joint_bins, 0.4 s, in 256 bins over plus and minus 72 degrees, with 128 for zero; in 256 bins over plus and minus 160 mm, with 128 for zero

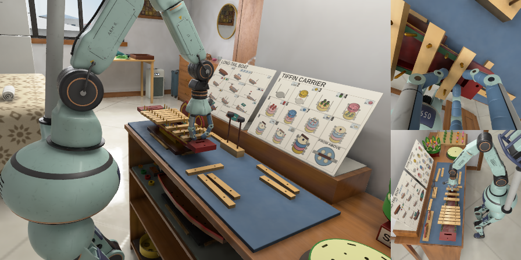R joints 2 18 123 0 31 89, 390 -14 116, 2 -1 -100, -1 -100 1, 31, tips 0 -26 147, 18 12 146, -19 13 146. Torso joints 289. Base. Camera -144 -860 501, 49 80 -34, 86 -50 7

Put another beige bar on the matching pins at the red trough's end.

128 127 128 128 129 127 87 128 123 128 135 131 128 122 131 128 128 128 128 128
